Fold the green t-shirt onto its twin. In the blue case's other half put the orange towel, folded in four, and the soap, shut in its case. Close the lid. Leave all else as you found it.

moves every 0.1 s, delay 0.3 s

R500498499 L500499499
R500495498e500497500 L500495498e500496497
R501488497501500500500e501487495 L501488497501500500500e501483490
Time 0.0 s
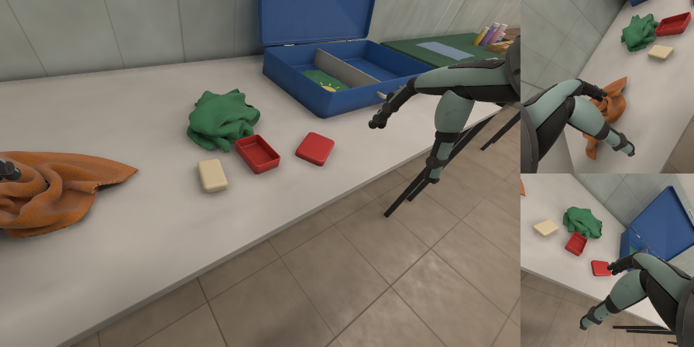C546 R542539304500600500474500596081t513490603i518589604m503590605e615526268 L444545274500600500526500403081t513510603i518411604m503410605e380517230 E484522

R501480496e502478492 L501480496e502472485
R500474495e500473493 L501474495501500500500e503468485
R500471497501500500500e498474497 L500471497e504469487
R499475499e499476497 L499475499e503473490
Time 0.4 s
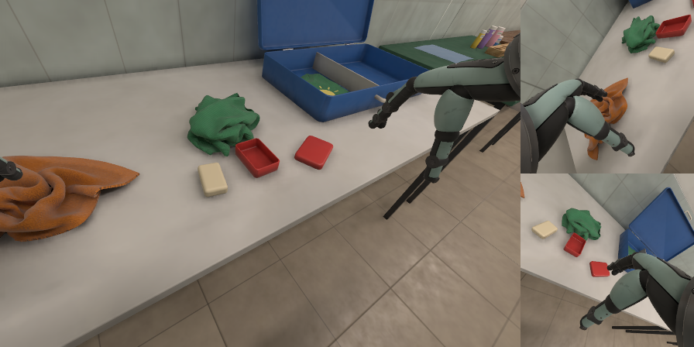C544 R541540307500600501473499596081t513490603i518589604m503590605e615527270 L443546277500600501527501404081t513510603i518411604m503410605e379516229 E484522

R499479500e500476496 L500479500e503475491
R500480500e499478497 L500480500e503476492
R500480500e500478497 L500480500e503477493
R500480499e500477496 L500480499e503477493
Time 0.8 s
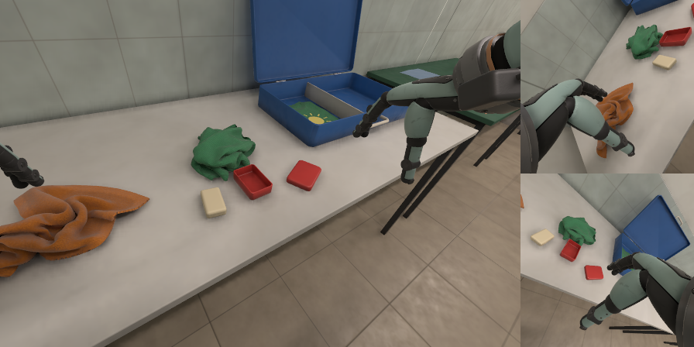C540 R539543315500600501473499596081t513490603i518589604m503590605e612528275 L441548284500600501527501404081t513510603i518411604m503410605e379515230 E484522

R499480499e499478497 L499481499e503478494
R499480500e499477497 L499481500e503477494
R499481501499500500500e499477497 L500482501500500500500e504477494
R500486501e499482498 L499486501e503482496
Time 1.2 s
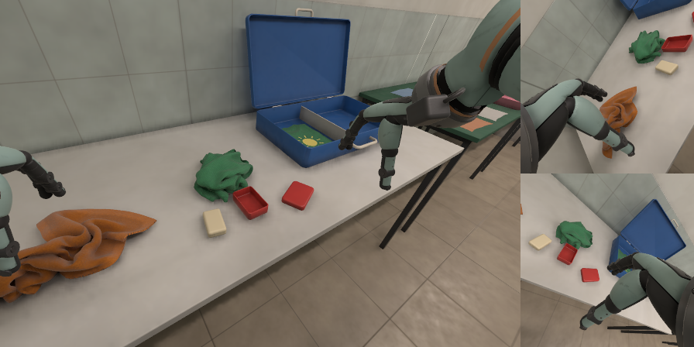C536 R536548324500600501472499596081t513490603i518589604m503590605e610533282 L438554293500600501528501404081t513510603i518411604m503410605e378519234 E484522

R499493501e500486498 L499492501499500500500e501487498
R499498501500500500500 L500498500
L500500499
hold
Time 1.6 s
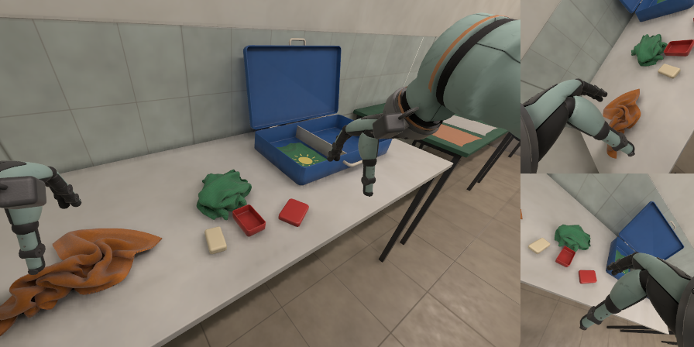C534 R534553330500600500472500596081t513490603i518589604m503590605e608533286 L436559298500600500528500404081t513510603i518411604m503410605e378520237 E484522

hold
hold
B501498501
B504493504
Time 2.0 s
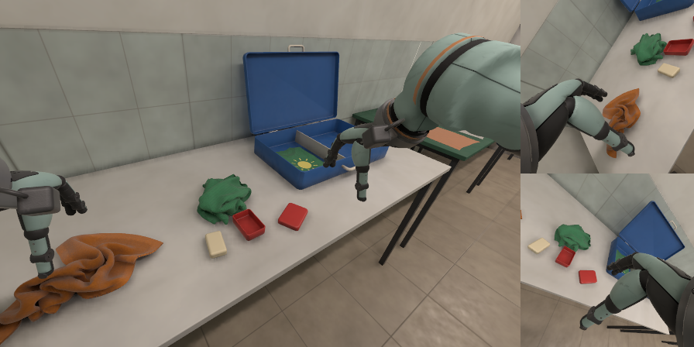C534 R534554331500600500472500596081t513490603i518589604m503590605e608533286 L436560299500600499528499404081t513510603i518411604m503410605e378520237 E484522

B509485508
B514476513
B518467517
B522460520
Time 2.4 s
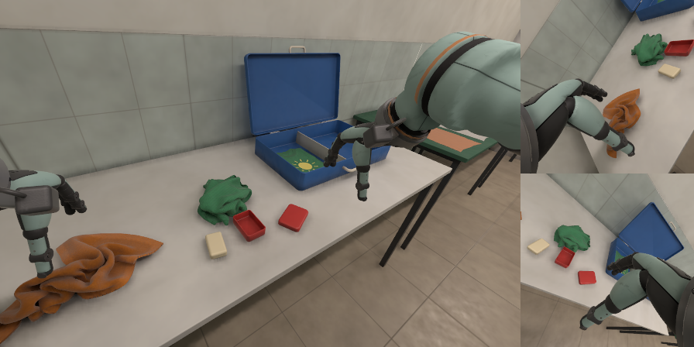C534 R534554331500600500472500596081t513490603i518589604m503590605e609534288 L436560299500600500528500404081t513510603i518411604m503410605e379521239 E484522

B526455524
B529451527
B532447529
B533444530
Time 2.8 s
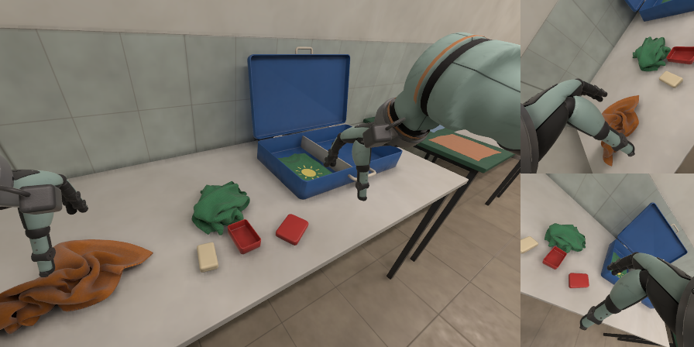C534 R534554331500600500472500596081t513490603i518589604m503590605e608533287 L436560299500600500528500404081t513510603i518411604m503410605e378520238 E484522

B533443530
B533443530
B533444529
B531447528
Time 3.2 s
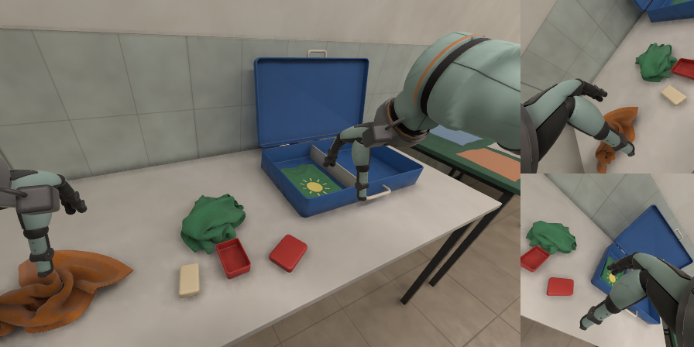C534 R534554331500600500472500596081t513490603i518589604m503590605e608533286 L436560299500600500528500404081t513510603i518411604m503410605e378520238 E484522

B528452526
B525457523
B522463520
B518470516
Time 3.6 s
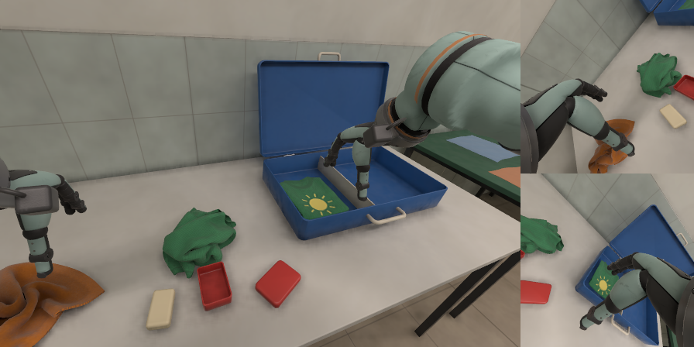C534 R534554330500600500472500596081t513490603i518589604m503590605e606533282 L436560298500600500528500404081t513510603i518411604m503410605e376520236 E484522

B513478512
B507486507
hold
hold
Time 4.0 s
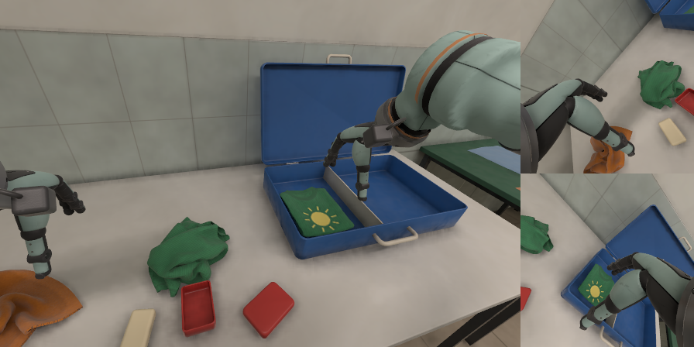C534 R533554330500600500472500596081t513490603i518589604m503590605e607533285 L436560298500600499528500404081t513510603i518411604m503410605e377520236 E484522

hold
hold
hold
hold
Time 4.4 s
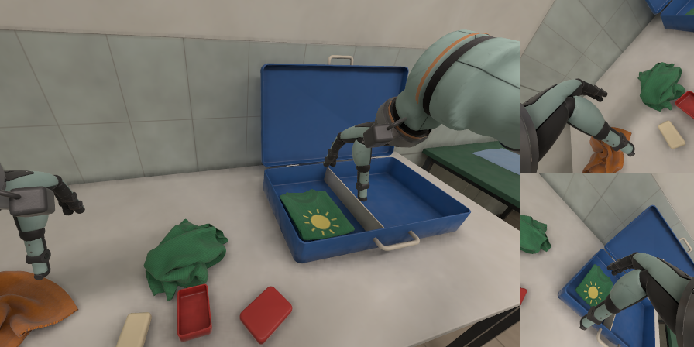C534 R534554330500600500472500596081t513490603i518589604m503590605e608533287 L436560299500600500528500404081t513510603i518411604m503410605e378520238 E484522

hold
hold
hold
hold
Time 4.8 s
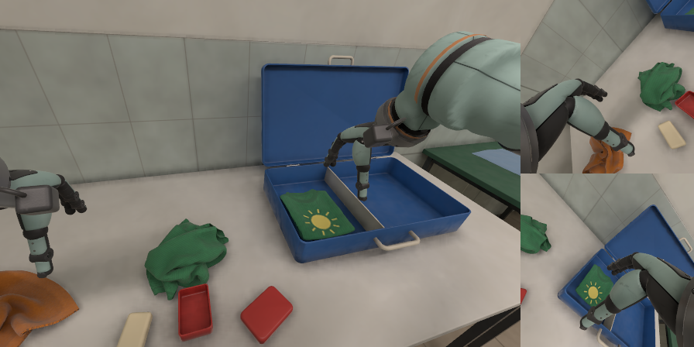C534 R534554330500600500472500596081t513490603i518589604m503590605e608533286 L436560299500600500528500404081t513510603i518411604m503410605e378520237 E484522

E502502
E514518
E534545
E552571
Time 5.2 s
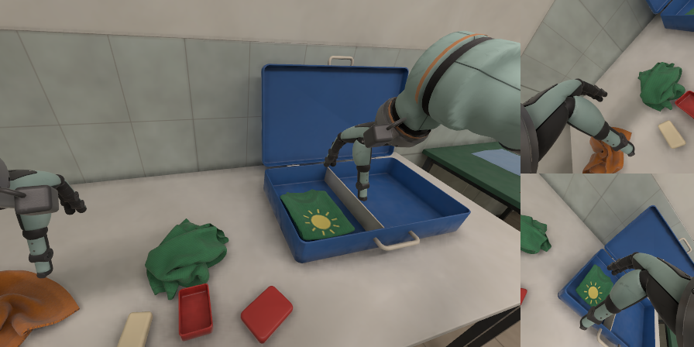C534 R534554330500600500472500596081t513490603i518589604m503590605e608533286 L436560299500600500528500404081t513510603i518411604m503410605e378520238 E484522

E559580
E548566
hold
hold
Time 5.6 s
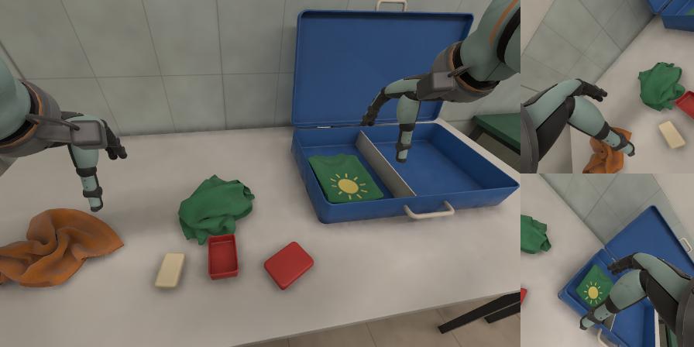C549 R552548324500600500490500599081t513490603i518589604m503590605e617528267 L450554311500600500510500401081t513510603i518411604m503410605e382515261 E494536

hold
hold
hold
hold
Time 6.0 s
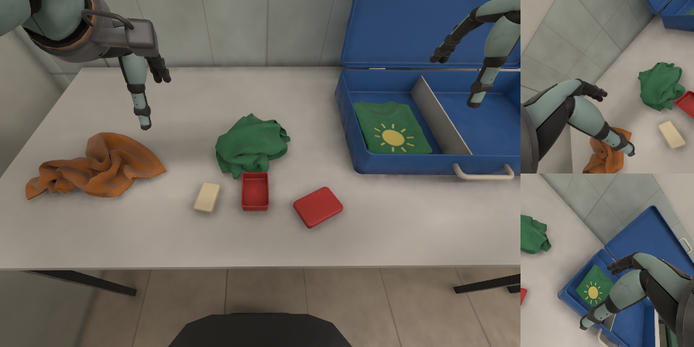C557 R561546320500600500499500600081t513490603i518589604m503590605e620525257 L458552316500600500501500400081t513510603i518411604m503410605e386512273 E500544

hold
R496506497500498500500
R492514496500497500500
R489519495500496500500
R486523494500494500500
R484528494500493500500
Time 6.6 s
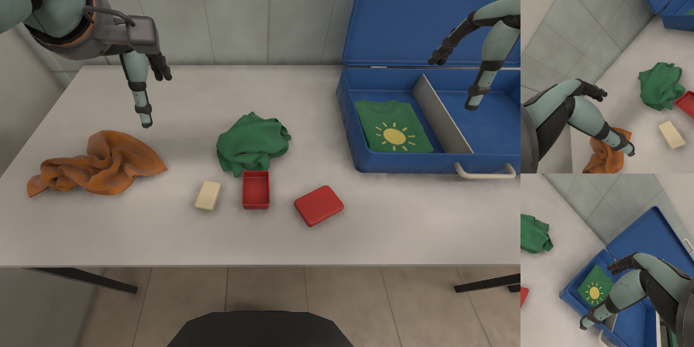C557 R559549320500600500497500600081t513490603i518589604m503590605e621526257 L458551317500600500501500400081t513510603i518411604m503410605e386512274 E500544

R483531493500493500500
R482533492500492500500
R481535492500491501500
R480536492500491501500
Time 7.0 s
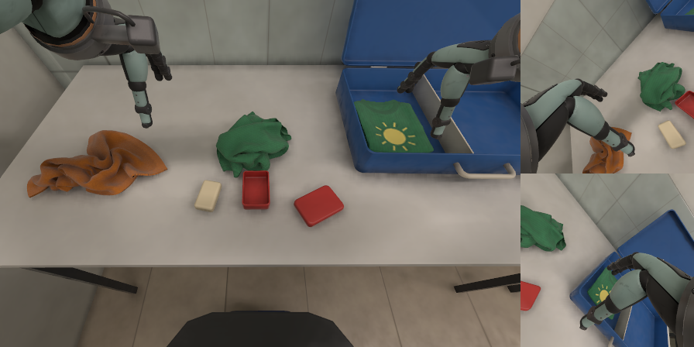C557 R553562317501600500487500599081t513490603i518589604m503590605e621530259 L458551317500600500501500400081t513510603i518411604m503410605e386512274 E500544

R479537492500491500500
R480537492500492500500
R480537492500492500500
R481534492500492500500
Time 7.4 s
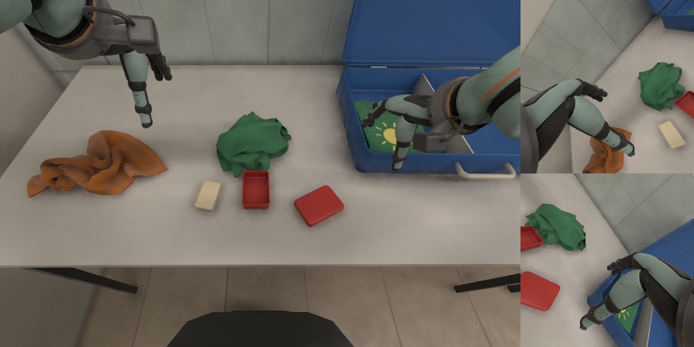C557 R544579314500600500474500596081t513490603i518589604m503590605e620540264 L458551317500600500501500400081t513510603i518411604m503410605e386512274 E500544

R482532492500492500500
R484530493501493500500
R485527494501494501500
R487522495500495501500
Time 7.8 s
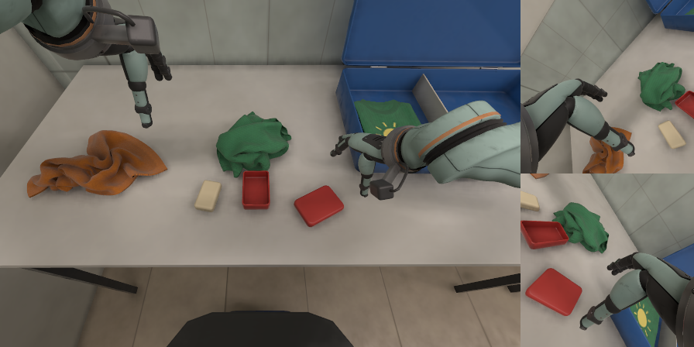C557 R536595311500600500462501592081t513490603i518589604m503590605e617552270 L458551316500600500501500400081t513510603i518411604m503410605e386512273 E500544

R490518495500495500500
R493511497
R496506498500498500500
R498502498
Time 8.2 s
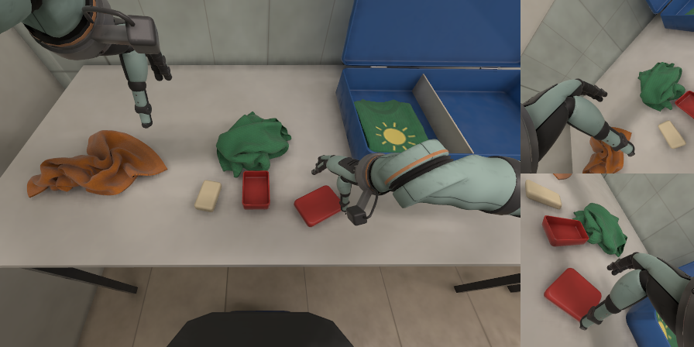C557 R530607309500600500453500589081t513490603i518589604m503590605e614562271 L458551316500600500501500400081t513510603i518411604m503410605e386512273 E500544

hold
hold
hold
hold
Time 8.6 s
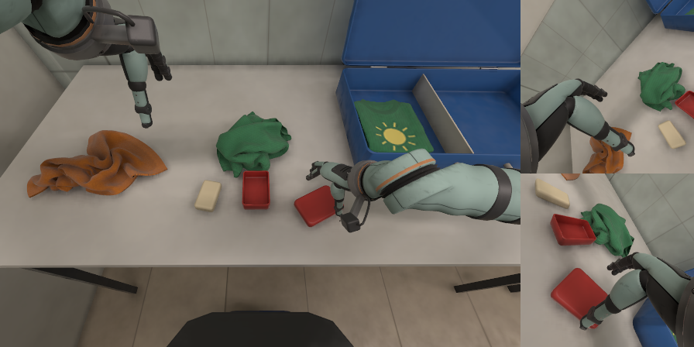C557 R529608309500600500452500588081t513490603i518589604m503590605e613564272 L458552316500600500501500400081t513510603i518411604m503410605e386512273 E500544

R500498499
R500497499
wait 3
R500506499t500502500i500499500m500499500
R500513499t500507502i500496501m500498500
R500516498t500502501i500499501m500499500
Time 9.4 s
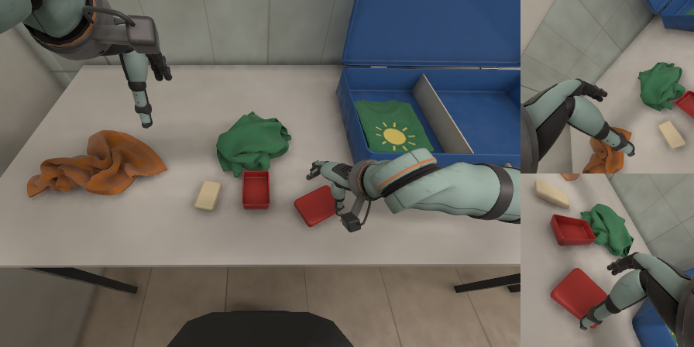C557 R529608309500600500452500588081t513490603i518589604m503590605e613564272 L458551316500600500501500400081t513510603i518411604m503410605e386512273 E500544

R499517498t500499500m500499500
R499516498
R500513499
R500509499
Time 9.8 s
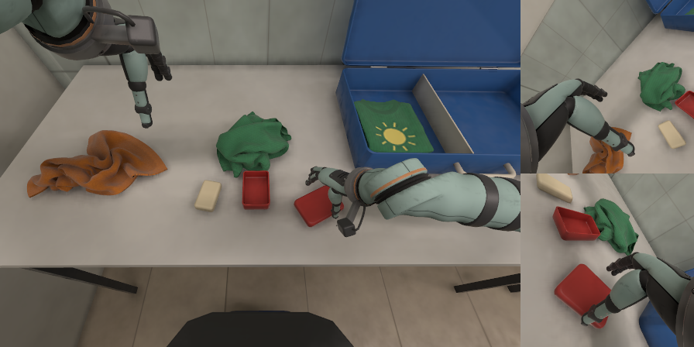C557 R529615308500600500452500588081t513493604i518587605m503588605e613569270 L458551316500600500501500400081t513510603i518411604m503410605e386512273 E500544

R500506499
R500504499
R500502499
hold
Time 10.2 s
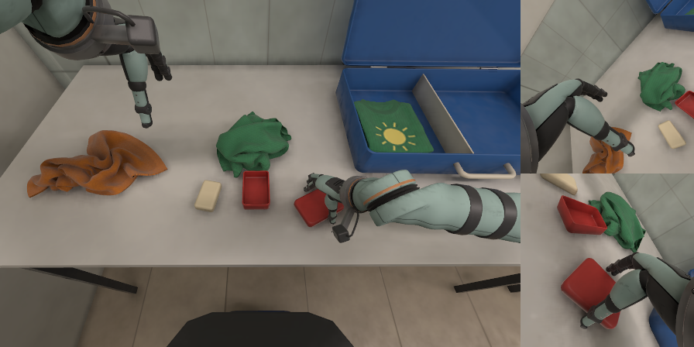C557 R529620308500600500452500588081t512491604i518586605m503588605e612572269 L458551316500600500501500400081t513510603i518411604m503410605e386512273 E500544

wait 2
Rt500506501i500496500m500494500
Rt500511501i500491500m500489500
Rt500513501i500491500m500488500
Rt500502500i500502499m500501500
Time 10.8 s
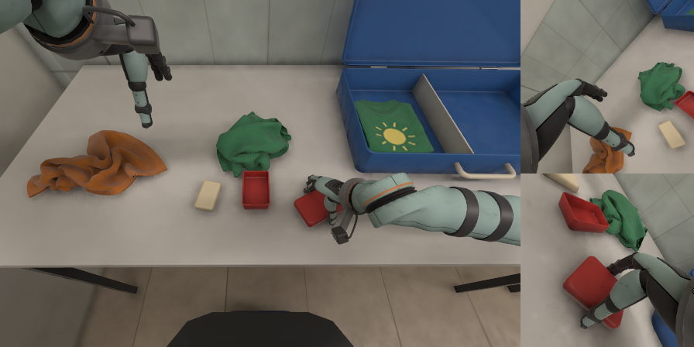C557 R529621308500600500452500588081t512491604i518586605m503588605e612573268 L458551317500600500501500400081t513510603i518411604m503410605e386512273 E500544

Rt500503501i500504500m500503500
Rt500507502i500500501m500501500
Rt500512501i500493501m500495500
hold
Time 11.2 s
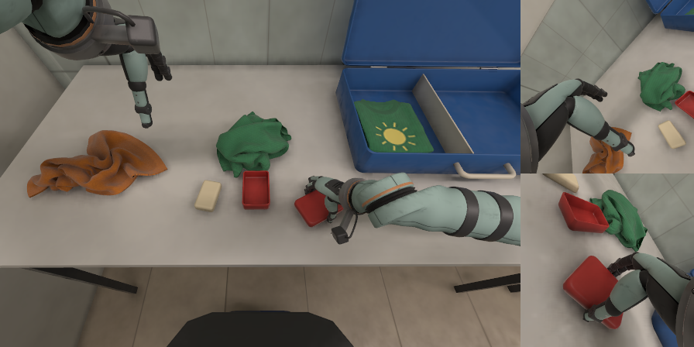C557 R529621308500600500452500588071t513498605i518581606m503581605e612573268 L458551317500600500501500400081t513510603i518411604m503410605e386512273 E500544

hold
Ri500495501
hold
hold
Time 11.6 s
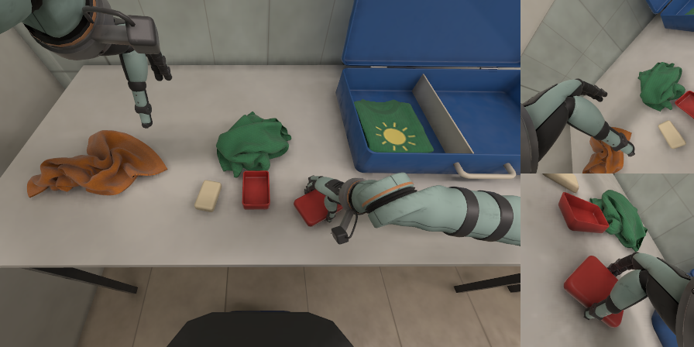C557 R529621308500600500452500588068t513501605i518581606m503581605e612573268 L458551317500600500501500400081t513510603i518411604m503410605e386512274 E500544

R500493499
R501487499
R502484498
R502483497
R503484498
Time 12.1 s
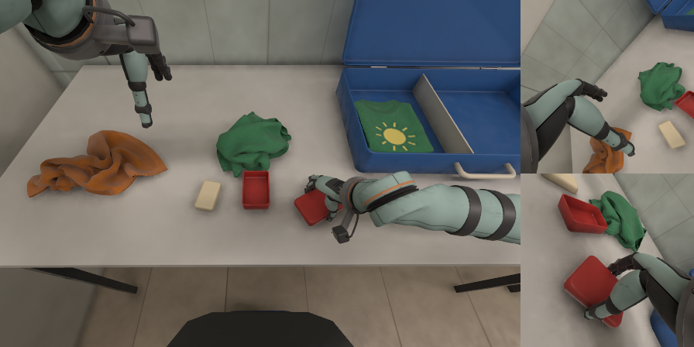C557 R529619308500600500452500588068t513501605i518581606m503581605e613571269 L458551316500600500501500400081t513510603i518411604m503410605e386512273 E500544

R504487497
R507491497500501500500
R510493496500502500500
R516494495500502500500
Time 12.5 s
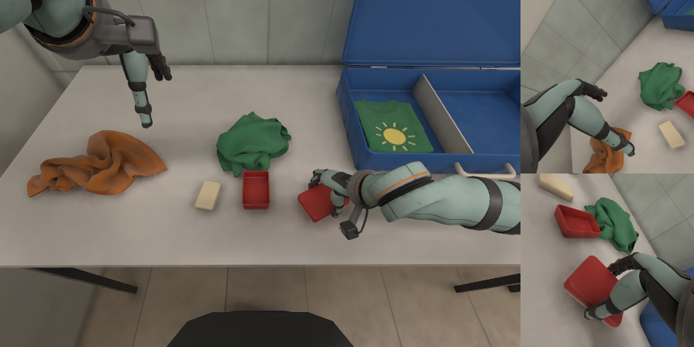C557 R531612307500600500452500588068t513501605i518581606m503581605e615566269 L458552317500600500501500400081t513510603i518411604m503410605e386512273 E500544

R522495494500503500500
R526495494500505500500
R529496494500506500500e516485473
R533496494500506500500e515503462
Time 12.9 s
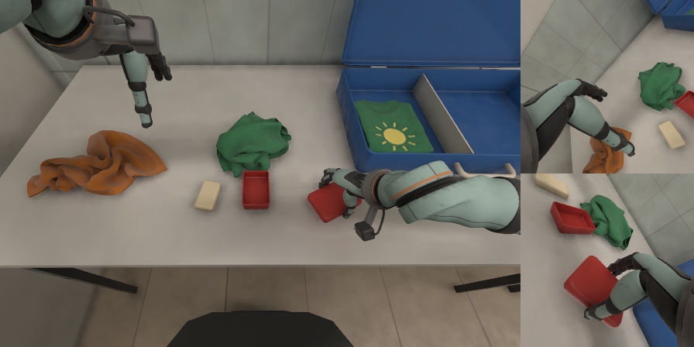C557 R538610306500600500456500590068t513501605i518581606m503581605e620561263 L458552316500600500501500400081t513510603i518411604m503410605e386512273 E500544

R536496493500506499500e515508456
R539497492500507499500e513486460
R539498493500507500500
R538497494500507500500
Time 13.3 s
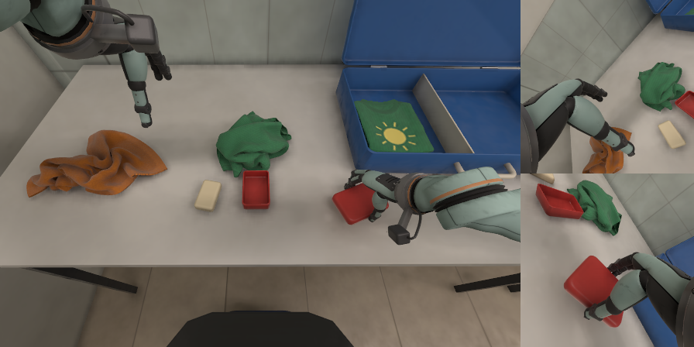C557 R552609303500600500464500593068t513501605i518581606m503581605e627558247 L458551317500600500501500400081t513510603i518411604m503410605e386512273 E500544

R538497495500507499500
R536498496500506499500
R532499497500505500500
R531498496500504500500
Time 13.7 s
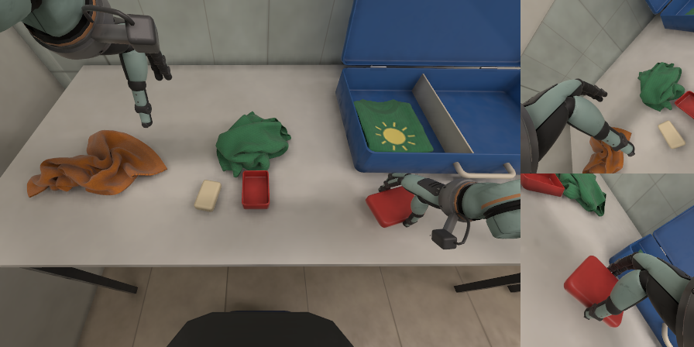C557 R570608301500600500474500597068t513501605i518581606m503581605e628535235 L458551317500600500501500400081t513510603i518411604m503410605e385512274 E500544

R534497496500504499500
R537498497500504499500
R538499497500504500500
R539500497500504500500
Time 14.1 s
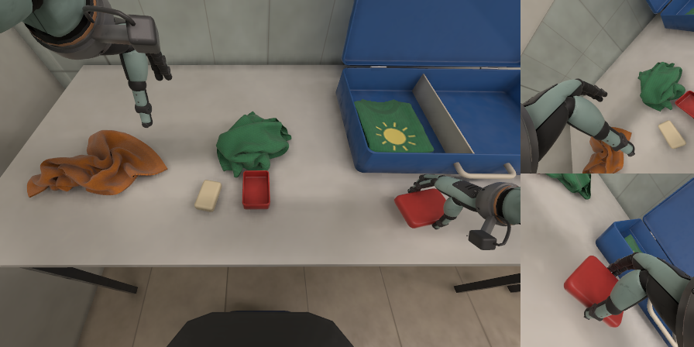C557 R584608301500600500481500598068t513501605i518581606m503581605e619511236 L458552317500600500501500400081t513510603i518411604m503410605e386512274 E500544

R539500498500504499500
R539500498500504499500
R539500498500504499500
R539501498500504499500
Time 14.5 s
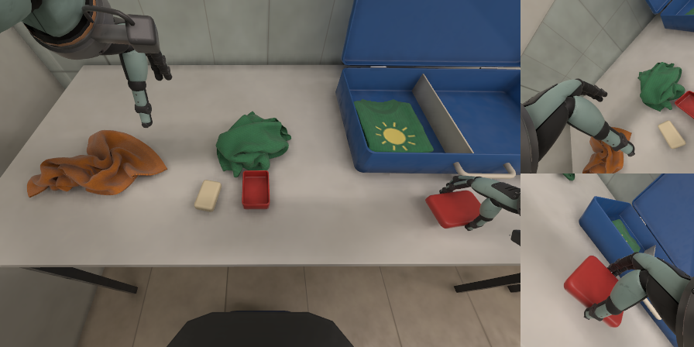C557 R602609300500600500487500599068t513501605i518581606m503581605e618509232 L458551317500600500501500400081t513510603i518411604m503410605e385512274 E500544

R538501498500504500500
R535501498500504500500
R533501498500503499500
R530502498500503499500
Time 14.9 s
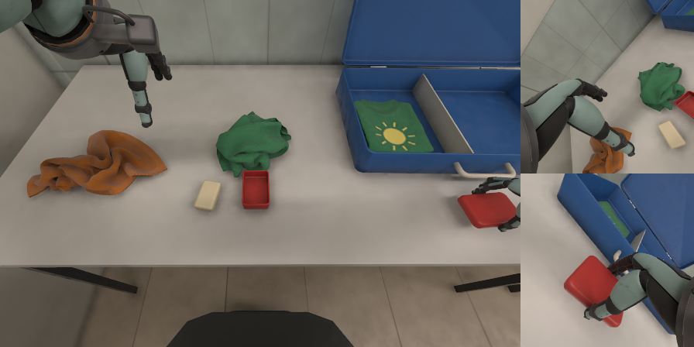C557 R621610300499600500493500600068t513501605i518581606m503581605e619510230 L458551317500600500501500400081t513510603i518411604m503410605e385512274 E500544

R527502498500503499500
R523502498500502499500
R519502498
R514502499501501499500
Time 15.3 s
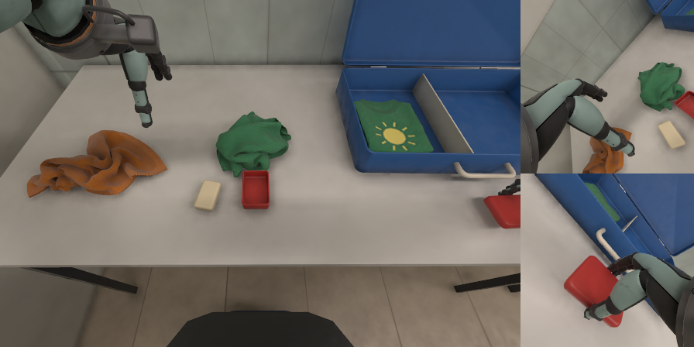C557 R633611300500600500497500600068t513501605i518581606m503581605e621513231 L458551317500600500501500400081t513510603i518411604m503410605e385512274 E500544

R509503499
R505505499500501500500
R502508498
R501510498
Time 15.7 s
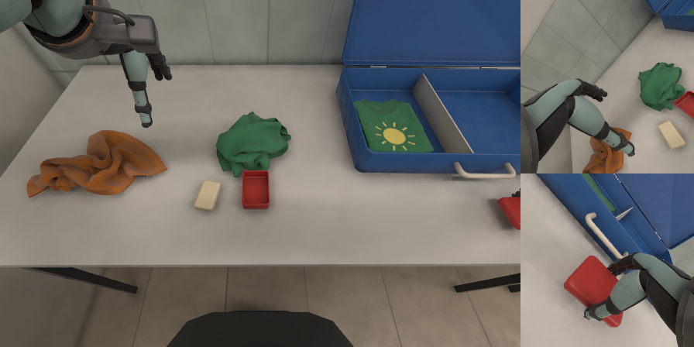C557 R640613300500600500499500600068t513501605i518581606m503581605e622516232 L458551317500600500501500400081t513510603i518411604m503410605e385512274 E500544

R501511499
R501510498
R500507498
R499503498
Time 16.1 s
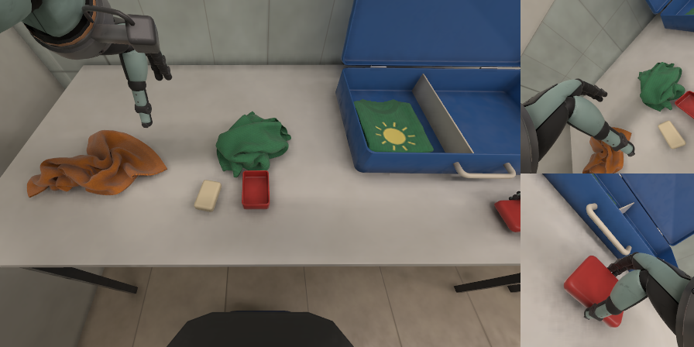C557 R642619300500600500499500600068t513501605i518581606m503581605e624520232 L458551317500600500501500400081t513510603i518411604m503410605e385512274 E500544

hold
hold
hold
hold
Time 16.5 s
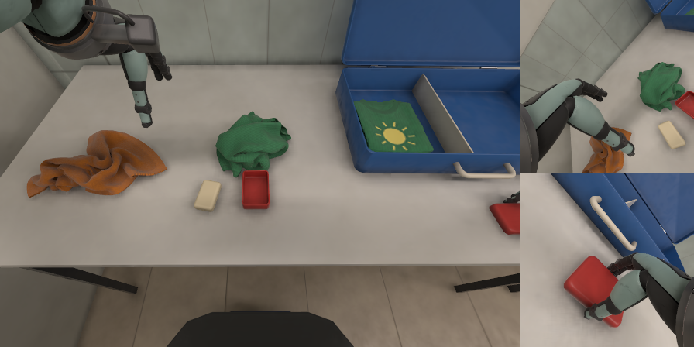C557 R642621300500600500499500600068t513501605i518581606m503581605e625522232 L458551317500600500501500400081t513510603i518411604m503410605e385512274 E500544

hold
R498498497
hold
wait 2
Rt501505500i500498500m500498500
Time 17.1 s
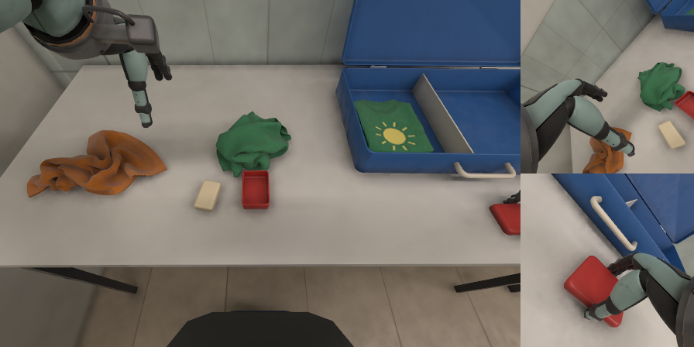C557 R642621300500600500499500600068t513501605i518581606m503581605e625522232 L458551317500600500501500400081t513510603i518411604m503410605e385512274 E500544

Rt499500500i500499500m500499500
Rt500499500i500501500m500501500
Rt500498500i500502500m500502500
Rt500498500i500502500m500503500
Rt500498500i500503499m500503500
Rt500493499i500504499m500507500
Rt500493499i500504499
